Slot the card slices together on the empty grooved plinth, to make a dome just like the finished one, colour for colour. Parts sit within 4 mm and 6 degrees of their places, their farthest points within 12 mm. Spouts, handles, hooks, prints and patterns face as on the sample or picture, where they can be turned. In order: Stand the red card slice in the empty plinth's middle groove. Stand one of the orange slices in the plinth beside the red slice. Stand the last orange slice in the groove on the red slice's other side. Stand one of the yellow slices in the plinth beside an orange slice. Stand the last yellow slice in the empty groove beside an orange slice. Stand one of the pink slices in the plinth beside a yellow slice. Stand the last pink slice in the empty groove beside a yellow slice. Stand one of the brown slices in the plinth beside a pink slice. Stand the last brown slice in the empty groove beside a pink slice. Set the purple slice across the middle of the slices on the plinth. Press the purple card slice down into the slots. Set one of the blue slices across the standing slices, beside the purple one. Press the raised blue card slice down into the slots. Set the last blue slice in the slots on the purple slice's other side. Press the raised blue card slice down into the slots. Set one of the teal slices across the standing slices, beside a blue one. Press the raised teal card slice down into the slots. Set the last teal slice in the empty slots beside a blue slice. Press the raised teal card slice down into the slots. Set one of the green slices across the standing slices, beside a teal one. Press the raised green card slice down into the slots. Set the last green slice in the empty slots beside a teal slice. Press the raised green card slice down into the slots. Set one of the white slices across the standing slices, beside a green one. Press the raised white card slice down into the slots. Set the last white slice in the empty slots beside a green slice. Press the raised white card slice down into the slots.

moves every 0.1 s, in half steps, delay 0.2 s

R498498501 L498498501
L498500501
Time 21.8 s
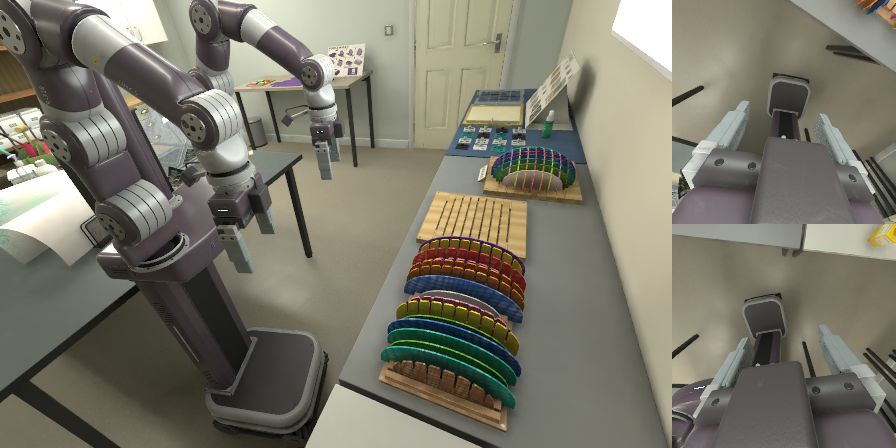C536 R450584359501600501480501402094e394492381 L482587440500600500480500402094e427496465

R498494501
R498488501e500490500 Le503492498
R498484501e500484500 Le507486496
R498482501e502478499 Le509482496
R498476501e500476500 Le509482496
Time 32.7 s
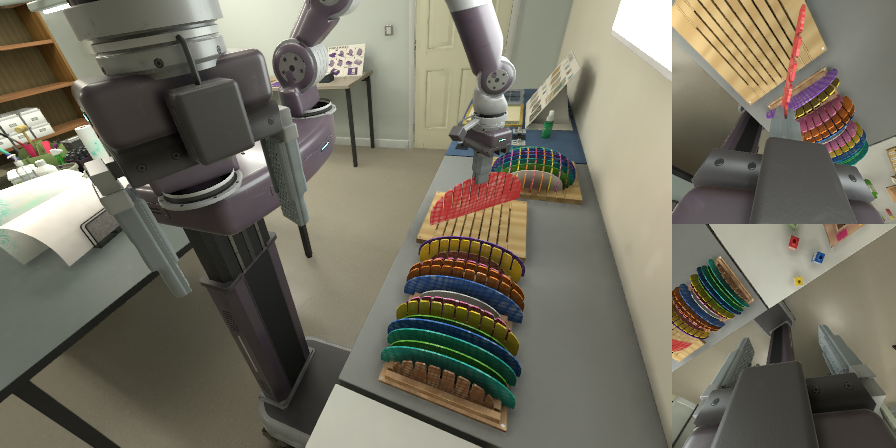C536 R472536300501600501425501434094e441445352 L572597420500600500534500406002e535481430

L537516584502438499500
L535536580502440499500
L531560571502448499500
L521580553502462499500
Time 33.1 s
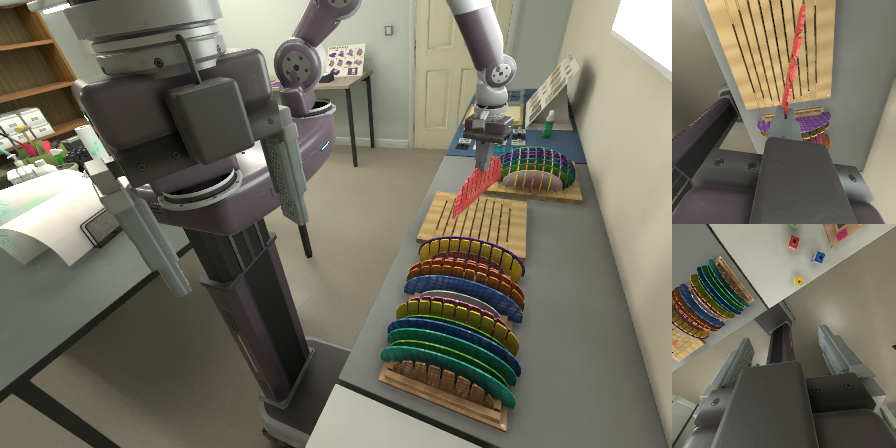C536 R472536300501600501425501434094e441445352 L580598438501600500572500431002e540484441

L512594528501480497500
L503588512501492497500
R497500499 L499564503
L497538499
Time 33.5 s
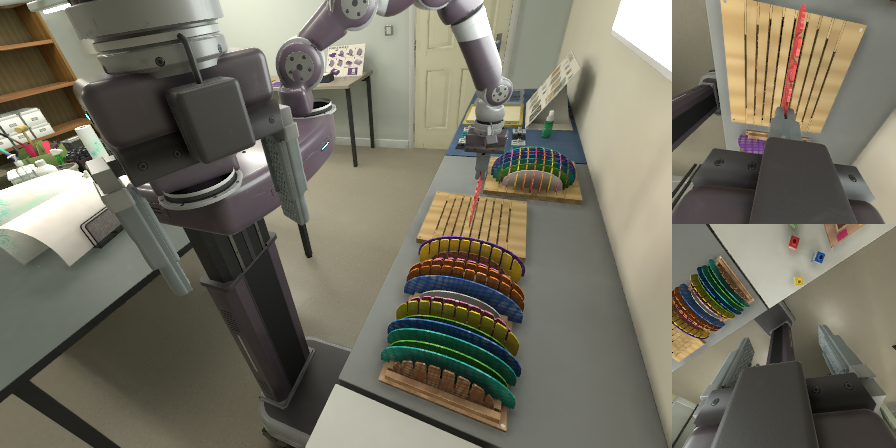C536 R472536300501600500425501434094e441445352 L585614449500600501589500454002e546499447

L496516498
hold
hold
hold
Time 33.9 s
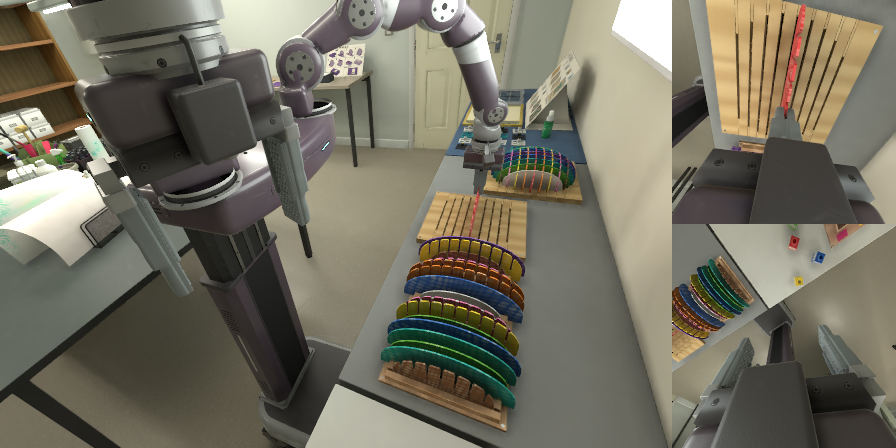C536 R472536300501600500425501434094e441445352 L585624449501600501589500455002e549507448

hold
hold
L497498499
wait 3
L497506499
L496514498
L496514498
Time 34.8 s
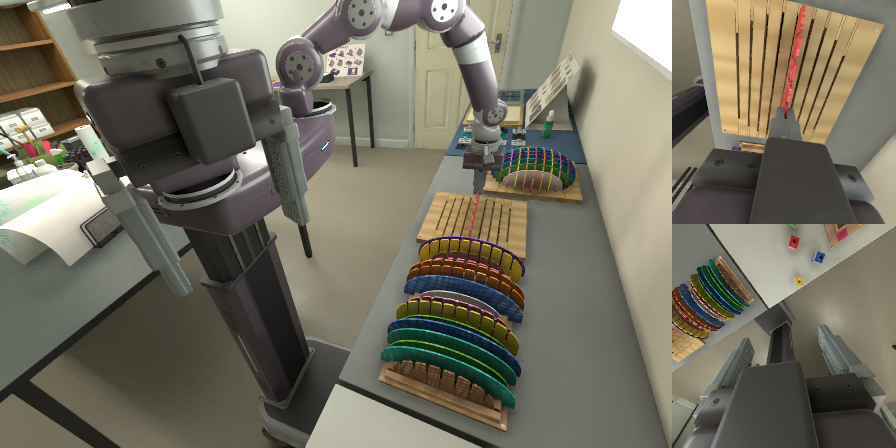C536 R472536300501600500425501434094e441445352 L585624449501600501589500454002e549507447

L498508497
L497506499
L497506499
L498510501
